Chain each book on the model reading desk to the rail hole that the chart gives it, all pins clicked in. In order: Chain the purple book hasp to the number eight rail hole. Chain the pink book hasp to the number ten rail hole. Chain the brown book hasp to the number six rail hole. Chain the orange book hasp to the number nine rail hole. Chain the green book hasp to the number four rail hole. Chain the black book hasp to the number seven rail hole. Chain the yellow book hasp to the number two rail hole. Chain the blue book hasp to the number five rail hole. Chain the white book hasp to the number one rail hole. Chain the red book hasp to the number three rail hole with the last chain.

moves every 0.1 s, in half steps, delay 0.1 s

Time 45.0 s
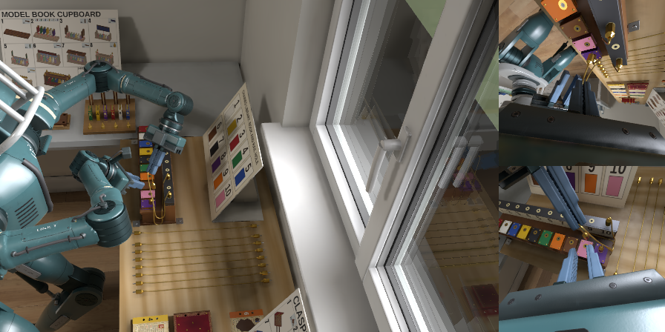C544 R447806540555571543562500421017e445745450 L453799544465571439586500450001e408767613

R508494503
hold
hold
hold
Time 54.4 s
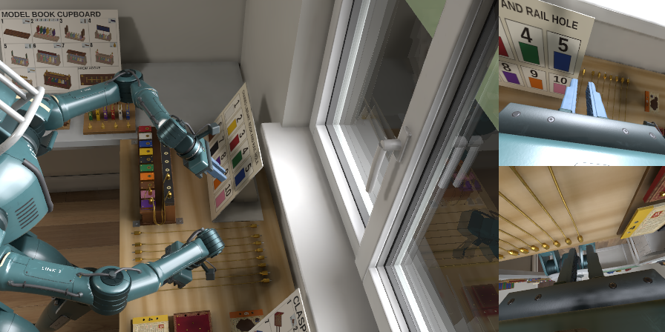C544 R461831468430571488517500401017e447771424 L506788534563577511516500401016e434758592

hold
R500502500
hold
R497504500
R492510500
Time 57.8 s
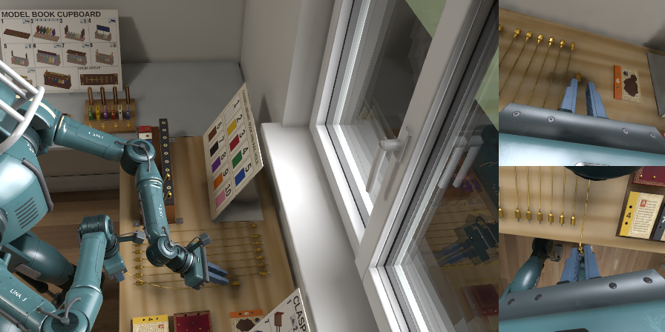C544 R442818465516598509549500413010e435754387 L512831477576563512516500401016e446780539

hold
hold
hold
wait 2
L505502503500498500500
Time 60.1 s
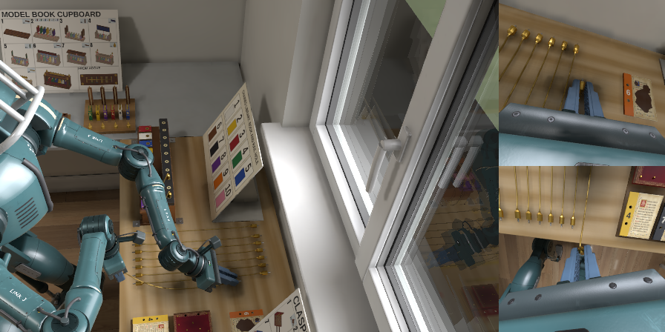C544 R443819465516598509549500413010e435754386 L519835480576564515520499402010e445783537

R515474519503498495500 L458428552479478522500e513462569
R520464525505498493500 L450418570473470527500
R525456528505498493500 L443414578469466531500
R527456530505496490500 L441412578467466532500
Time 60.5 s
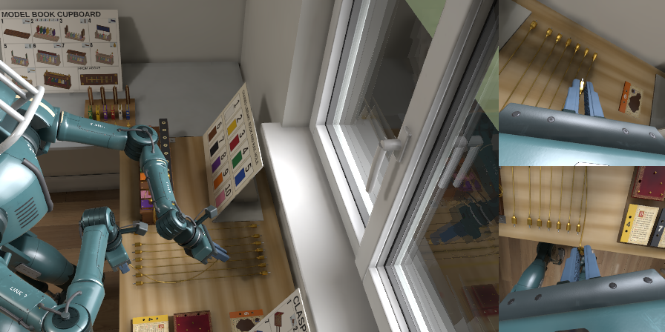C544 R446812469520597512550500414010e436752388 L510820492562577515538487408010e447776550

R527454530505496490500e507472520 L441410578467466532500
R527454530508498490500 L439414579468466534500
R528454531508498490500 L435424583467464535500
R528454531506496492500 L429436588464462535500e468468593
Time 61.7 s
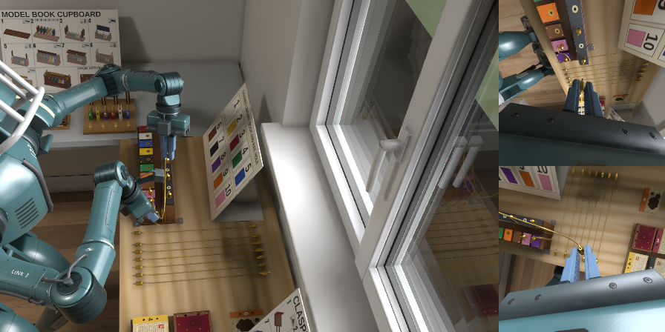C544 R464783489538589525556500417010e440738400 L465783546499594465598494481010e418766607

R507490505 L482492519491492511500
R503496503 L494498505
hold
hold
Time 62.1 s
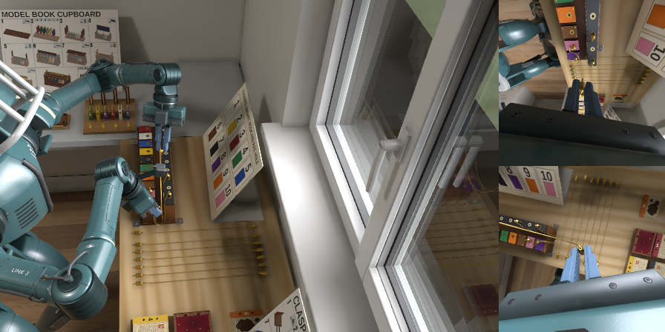C544 R465781490539588526556500417010e440737401 L462781549495591460599500486010e411765611

hold
hold
hold
hold
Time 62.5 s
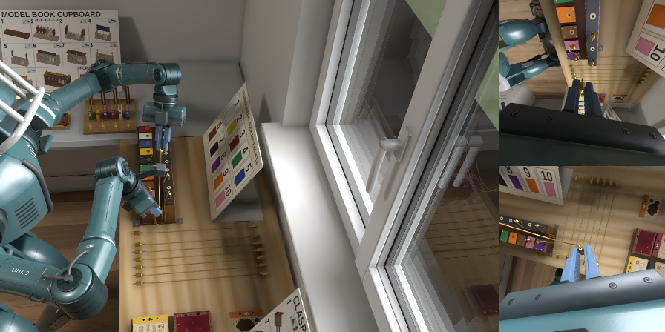C544 R465781490539588526556500417010e440737401 L462781549495591460599500486010e411765611

hold
hold
hold
hold
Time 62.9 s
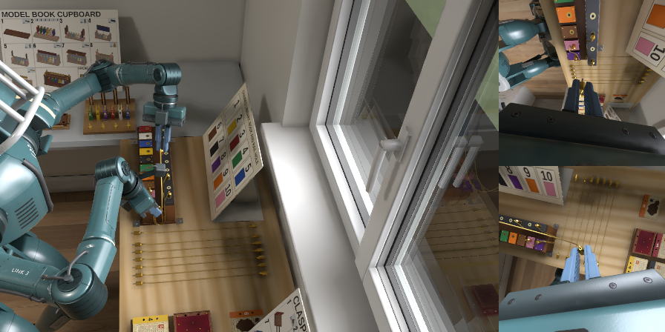C544 R465781490539588526556500417010e440737401 L462781549495591460599500486010e411765611

hold
hold
hold
hold
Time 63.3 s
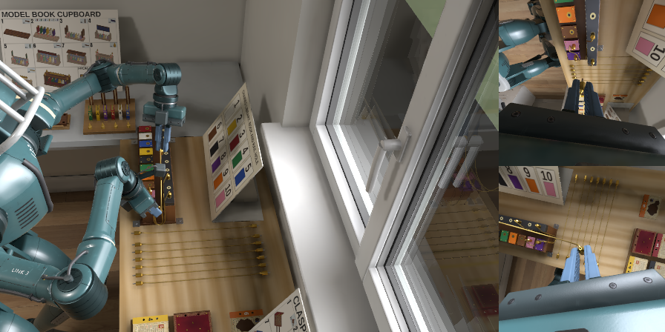C544 R465781490539588526556500417010e440737401 L462781549495591460599500486010e411765611

hold
B499502500
B498509500
B497518500
B495525500
B494529500
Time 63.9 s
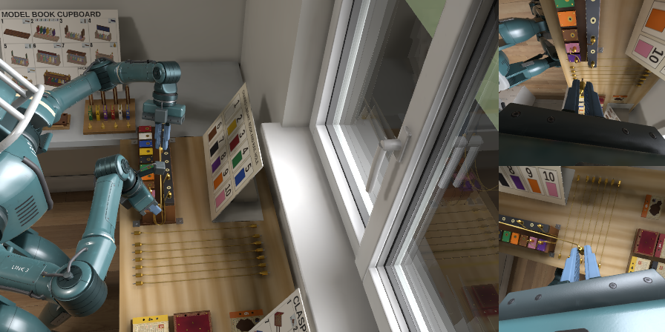C544 R464781493539588527556500417010e440737405 L461781552495591460599500486010e411765615

B494529500
B495526500
B496519500
B498511500
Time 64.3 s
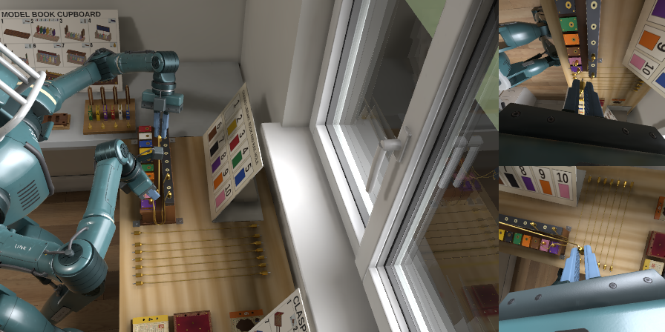C544 R462781506539588526556499417010e437737417 L459781565495591460599500486010e408765627

R500500497
hold
hold
hold
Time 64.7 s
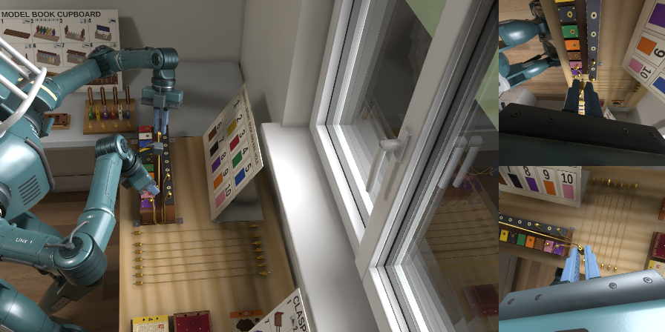C544 R462781508539588526556500417010e437737419 L458781568495591460599500486010e408765629

hold
hold
hold
hold
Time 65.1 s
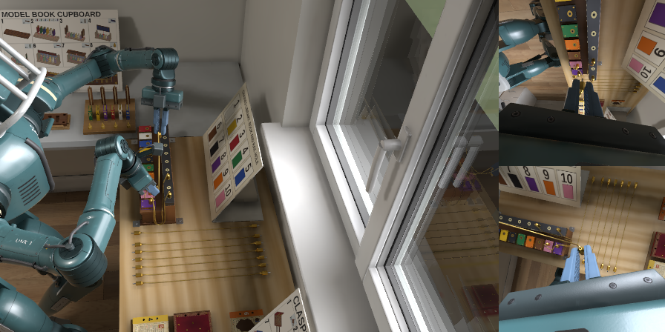C544 R462781508539588526556500417010e437737419 L458781567495591460599500486010e408765629

hold
hold
hold
hold
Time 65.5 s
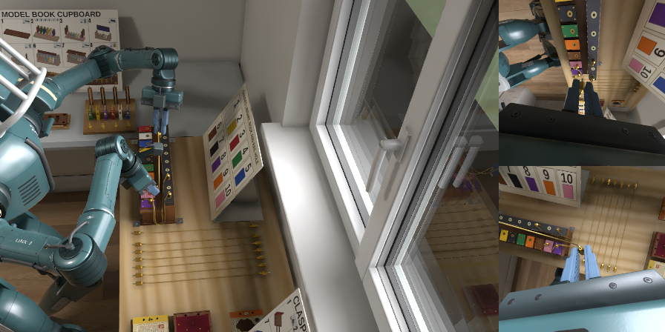C544 R462781508539588526556500417010e437737419 L458781567495591460599500486010e408765629

hold
R500514506501500499500 L498518504496500501500
R498532515503500497500 L498540510489500502500
R497560530503500495500 L496572520477500504500
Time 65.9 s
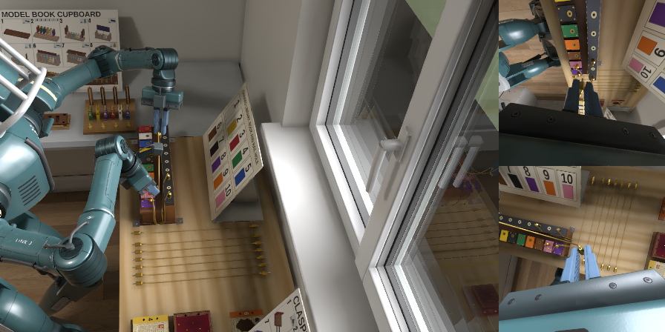C544 R462782509540588527556500417010e437738419 L458782568495591459599500486010e407766630

R499580544506500492500 L497594527471500504500
R495580566509500486500 L501596528471498504500
R492568587514500482500 L507582526477498502500
R488552610517500477500 L514558522487500501500
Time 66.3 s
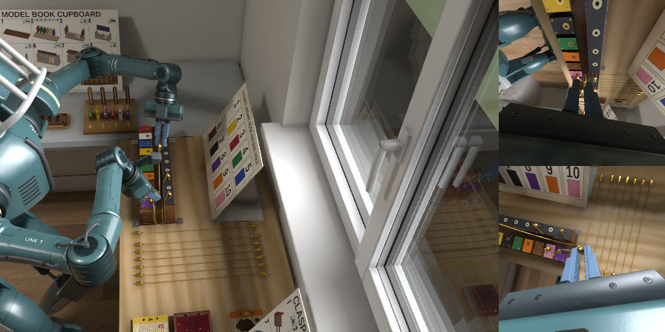C544 R461796518545584530557500418010e441745427 L458800572492582443599500487010e396770634

R486542622517500474500 L519536515494500500500
R481536617514502479500 L518520508
R476536599509500486500 L511510506
R471536569506500492500 L505504503
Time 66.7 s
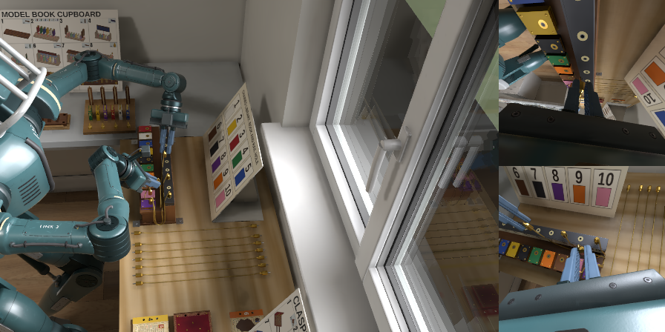C544 R458806542557573538556500417010e445754449 L461809576492578438599500487010e395773634

R469534541503500497500
R475526520
R483518508
hold
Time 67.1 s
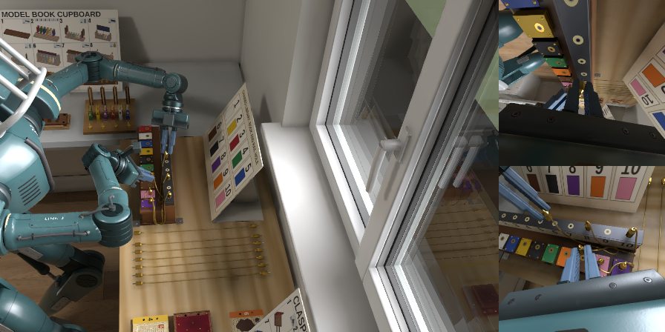C544 R452813552559570540557500417010e444759461 L462810576492578438599500487010e395773634

R497502500
hold
hold
R499508499 L500506500499500501500
R499516499 L503514500496500501500
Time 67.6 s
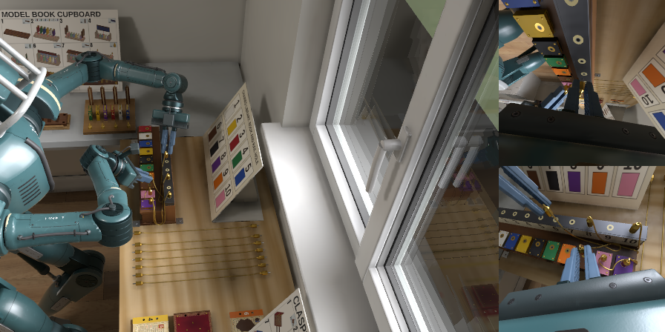C544 R451814552559570541556500417010e444760462 L462810576492578438599500487010e395773634

R500518500 L501516499
R501512501 L500512500
R500512500 L500512500
R500516500 L500516500
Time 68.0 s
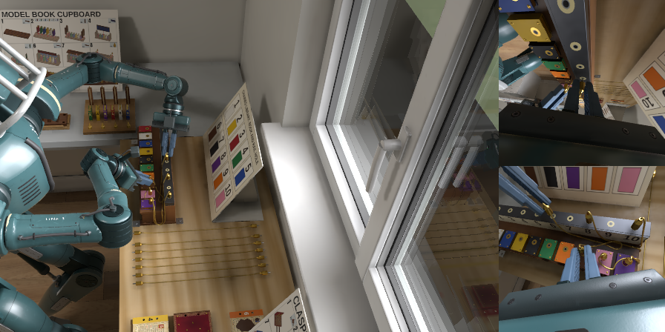C544 R451817552559570541556500417010e444762462 L462812576492577436599500487010e395774634

R500520500 L500520500
R500524500 L500524500
R500524500 L500522500
hold
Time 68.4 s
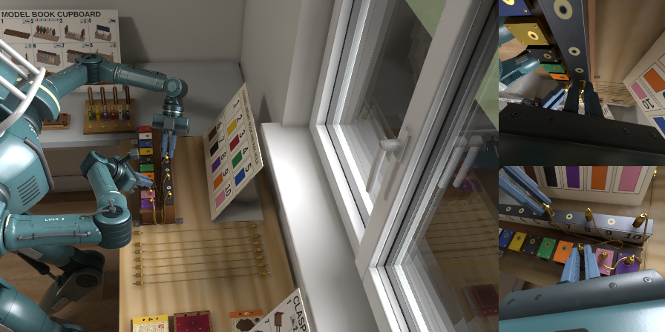C544 R451820552560569541556500417010e444763462 L462814576492576436599499487010e395775634

hold
R500508500 L499508501
R499504499498500504510 L499502501501500501510
R499502499497500503507 L499502501501500501507
hold
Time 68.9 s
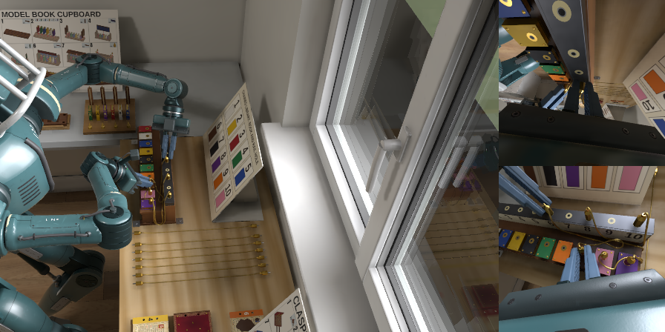C544 R451820552560569541557500417012e444763462 L462815576492576435599499487010e395775634

hold
L501500501
R496492498 L501492504
R493482493500500503500 L501482507501500499500
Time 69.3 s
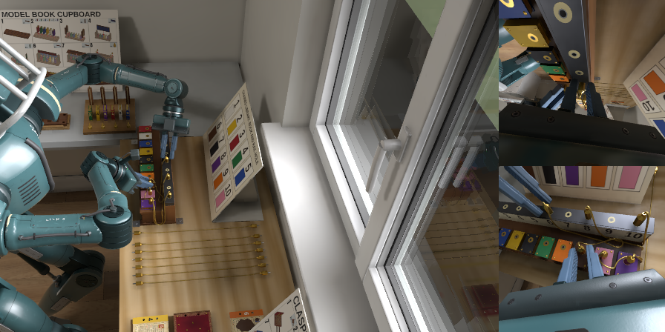C544 R451820552559570540556500417017e444763462 L462815576492576436599500487017e395775634

R491468478498502510500 L507466505506504495500e508484500
R495460461492504518500e506478465 L516454497512512489500
R505458439485508535500 L528450475521522478500
R514460420479512551500 L538450455531530469500
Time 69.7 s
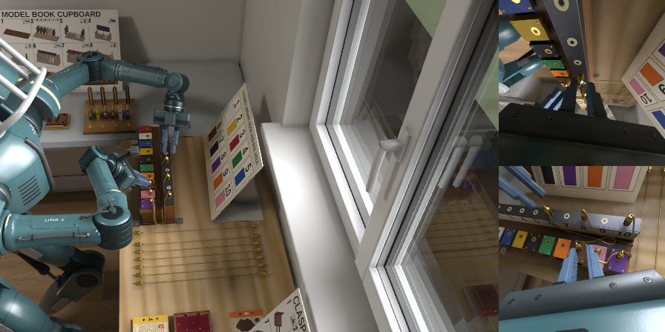C544 R449814548555574538555501417017e445759458 L463808577492579440599497483017e397773633

R519458408476514560500 L547450442537536464500
R519462402475514562500 L550452436539538462500
R520478393477512561500 L552454435540538461500
R520496382476512560500 L553458433540538461500
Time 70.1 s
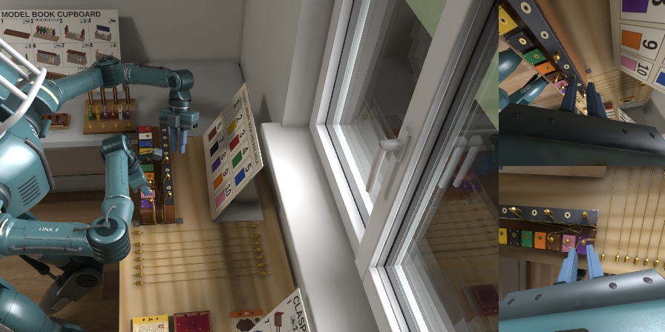C544 R453806529524595520545507411017e445753444 L473798566501593462588481456017e413772625

R521512371477512558500 L556470434537538461500
R521522365477512555500 L559484434537538461500
R522528362479512554500 L560494432539536462500
R521530365477512553500e488514460 L560498430537536464500e533490459
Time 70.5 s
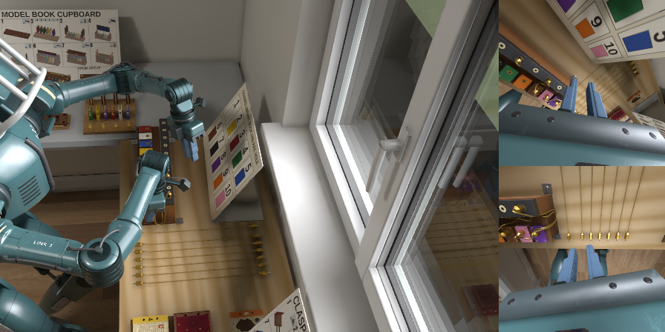C544 R457807503484599504533509406017e443757430 L485791552521597487565476428017e429767611

R518542382479512551500e495506483 L563498430536538462500e542476438
R513554407479510548500e502506509 L563498430537536464500e537482437
R506576441481508544500e508530536 L560498430537534464500e535488434
R500586473482508537500 L557498435532532466500e524490446
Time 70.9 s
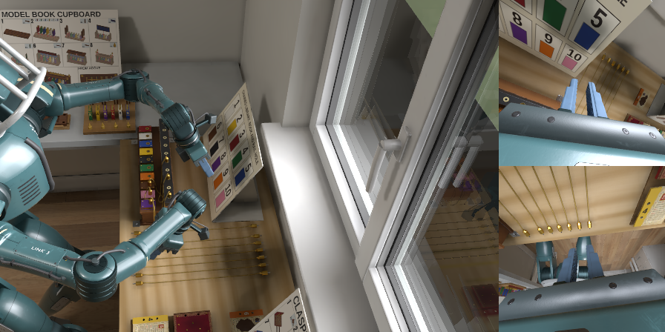C544 R461815478448585493522505403017e442759425 L498791537545589504537485408017e438763597

R496574493486506526500 L544498450524526473500
R496550498492504515500 L529500469517518482500
R497526500495502507500 L512502486
R500510500
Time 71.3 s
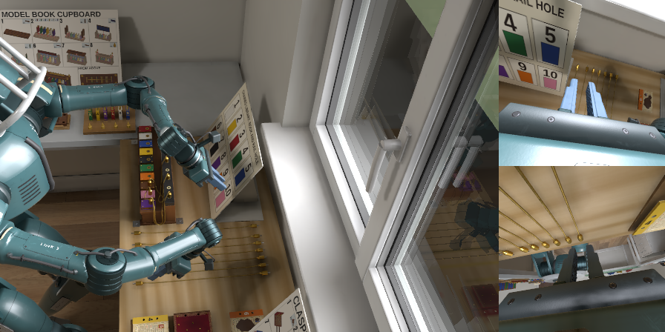C544 R460830475431571488517500401017e443769435 L507790526562578510517499402017e442761588

L500502500
L500500500500500500500
hold
R497504500
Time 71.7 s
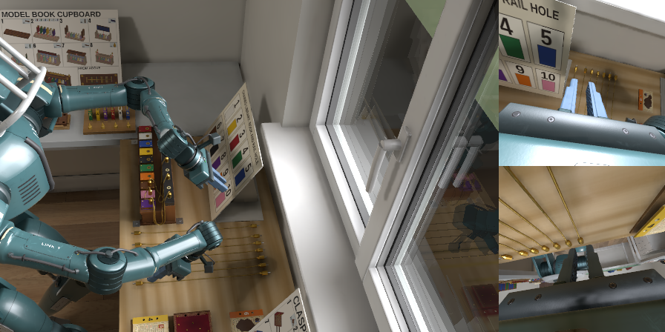C544 R460831475430571488517499401017e443770436 L508790526563577510516500401017e442761587

R493510498
R486518496
R478522496
R475524496503500500500
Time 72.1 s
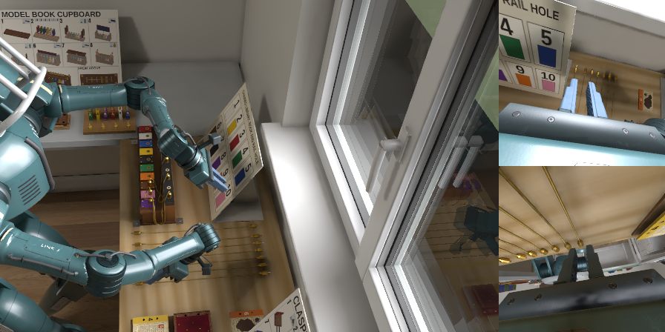C544 R458834474430571488517499401017e443771435 L508790526563577510516499401017e442761587

R478524496
R483520496
R489514499
R494506500
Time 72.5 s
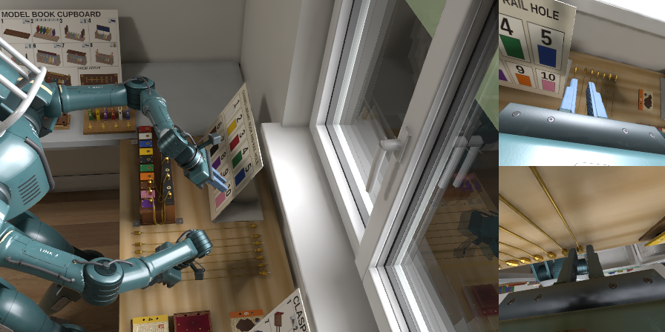C544 R454838473430571489517501401017e442773431 L508790526563577510516499401017e442761587

R497502500500500500483
hold
hold
hold
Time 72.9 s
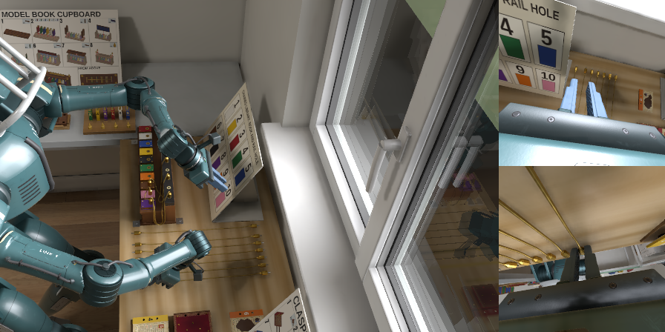C544 R453839473430571489517501401011e441773431 L508790526563577510516499401017e442761587

R500498500
R500494500
R500486500502498496500
R494476500505494485500
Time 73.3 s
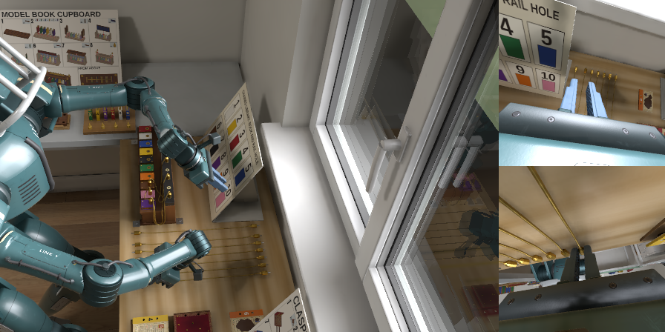C544 R453838473431571489517501401010e441773430 L508790526563577510516499401017e442761587

R486468499509490471500 L500502497
R477464499515486457500 L501508486
R473462503518482446500 L502516469500500497500
R471462504522480437500 L503532441
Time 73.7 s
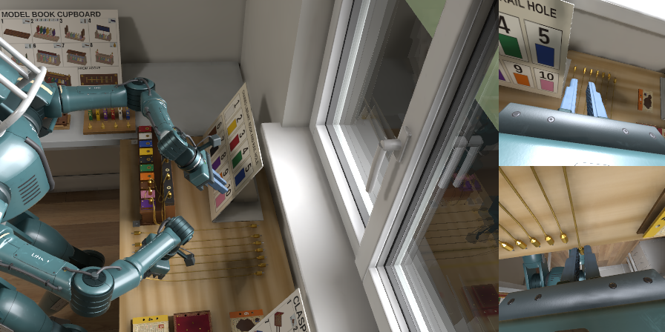C544 R450831473452587490526503403010e439766420 L508791524563577510517499401017e443761586

R469460504523478436500 L505546415500502497500
R469458504523478439500 L505556398502502496500
R471458507521478443500 L506556393500500494500
R477466507517484456500 L506558390500500494500
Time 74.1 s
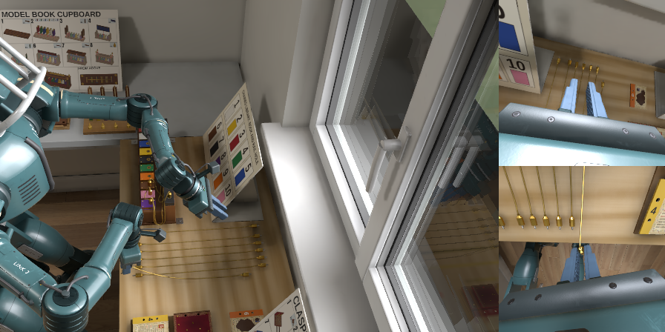C544 R444823475497600502542503409010e431757403 L509801506565575510516500401017e446765572

R484478503510490469500 L506558393500502494500
R493490501505494485500 L506564405500502492500
R497496500 L505572425501502489500
L505582458501504486500
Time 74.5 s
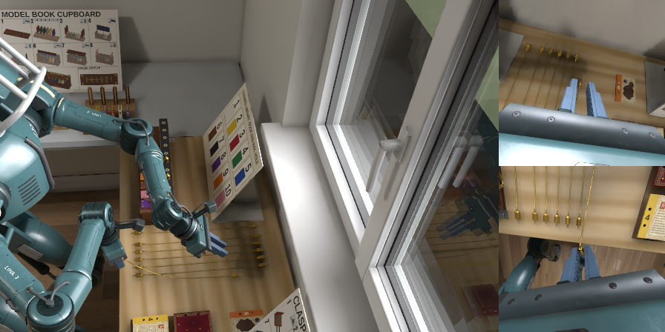C544 R441818475516598509549500413010e426755397 L511814485569572510515500401017e444771550

L505586490501504483500
L504572507502504485500
L501550510502502490500
L501526507500502494500
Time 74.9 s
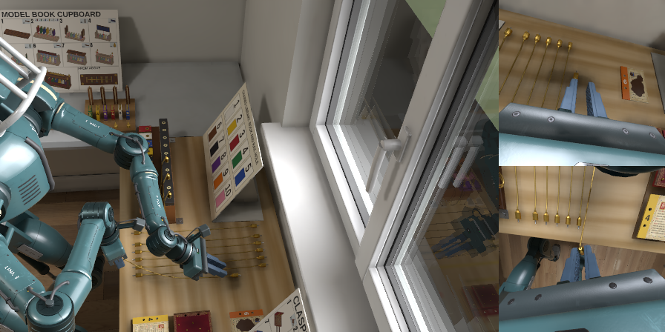C544 R441818476515598509549500413010e425755396 L511830483576564510513500401017e441780545

hold
hold
hold
L504502502
L510506505500498500500
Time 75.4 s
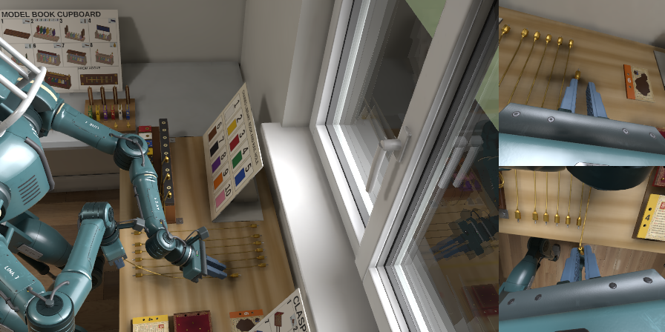C544 R441818475515598509549500413010e425755397 L511832483577563509512500401017e440782546

L518512508500496500500
L523518511501496501500
L526522508
L525522507
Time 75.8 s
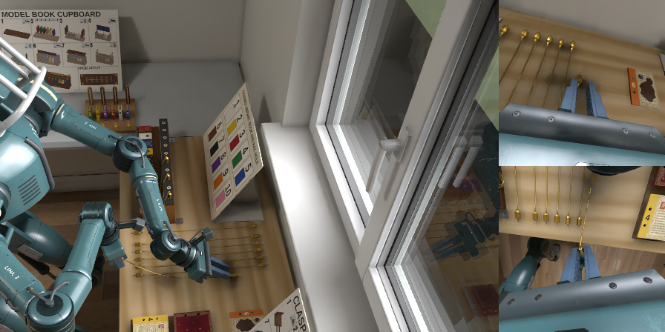C544 R441818476515598509549500413010e426755397 L515835485577563511514500401017e440782544

L520518504
L513510502
L506504500
L501502501500500500483
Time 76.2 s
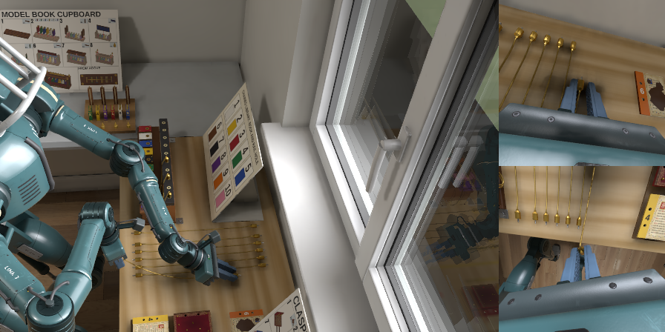C544 R441818476515598509549500413010e426755397 L519839486577563511515500401017e438783541

hold
L500500500
hold
hold
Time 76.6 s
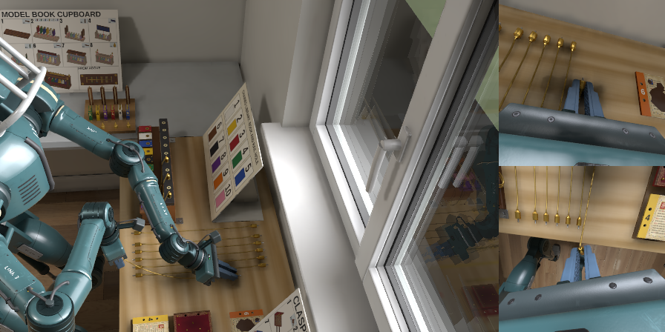C544 R441818476515598509549500413010e426755397 L519839486577563511515500401010e438784541

L497492500
L490482504499498501500
R504494502501500499500 L478462517491490508500
R510488502502500496500 L466442534482480516500e525470558
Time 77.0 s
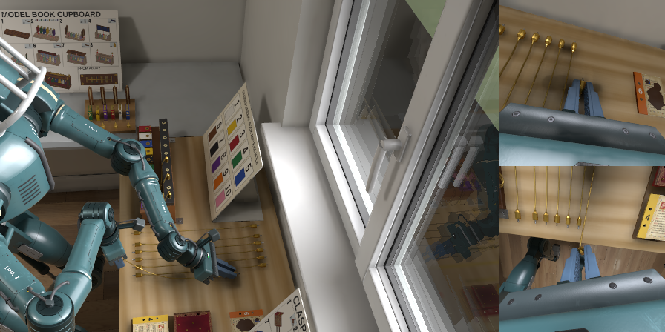C544 R441818475515598509549500413010e425755397 L518836487576564512516499401010e439783542

R521478503503498495500e496484498 L450424553473470527500
R528468504505496493500e496482498 L438412566465460536500
R534462507506496489500e493482493 L431406573461456540500
R535462506506498489500 L429408574461456540500
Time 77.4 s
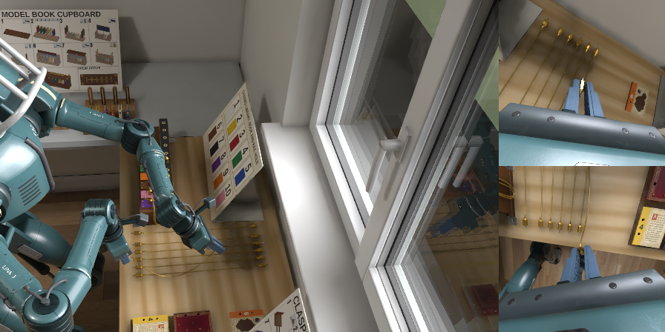C544 R446813476519597512551501414010e425753396 L506820498558580512540484410010e444777557

R537462505506498489500 L427418574460456542500
R537458505506496489500 L425430575460456542500
R537460505506496489500 L419446578461456543500e485490591
R538458506508496488500 L418458579461456543500e479476605
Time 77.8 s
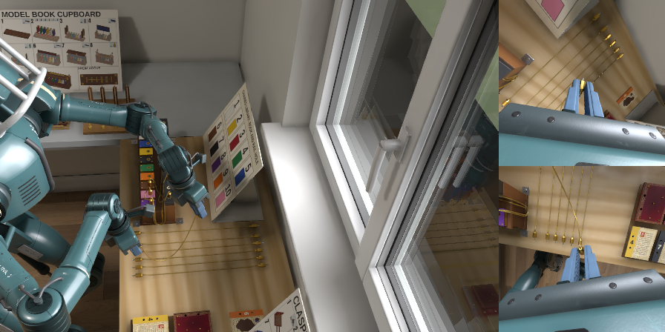C544 R453805477527595517553500415010e423750395 L491803513531595499571477433010e444775575

R538458506508496488500 L417462578461454543500e467472616
R536458508508498488500 L417464575460456542500e454492611
R536460508506498489500 L420464572461458540500e445510600
R535462506506496489500 L427468565463460539500
